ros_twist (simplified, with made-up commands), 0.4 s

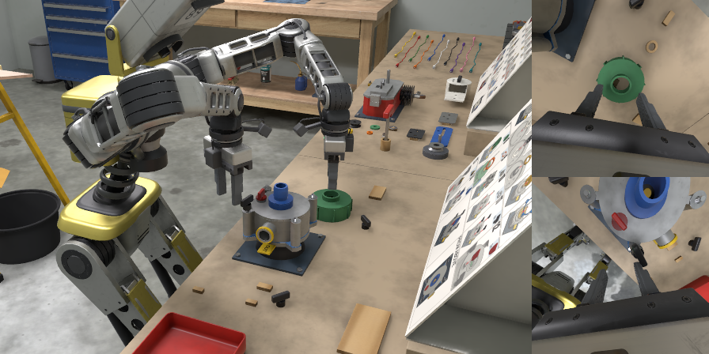R 274 -95 148, 0 1 -100, 82 -58 0, 47. L 452 143 97, 0 0 -100, -21 98 0, 60. Base. Camera 665 -1103 728, -26 85 -45, 96 29 0

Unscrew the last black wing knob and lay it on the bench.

right_twist: {linear: {x: 0.087, y: 0.062, z: 0.001}, angular: {x: 0.00, y: 0.00, z: 0.00}}
right_gripper: {position: 0.048}
left_twist: {linear: {x: 0.000, y: 0.000, z: 0.000}, angular: {x: 0.00, y: 0.00, z: 0.00}}
left_gripper: {position: 0.060}
cmd_vel: {linear: {x: 0.000, y: 0.000}, angular: {z: 0.000}}
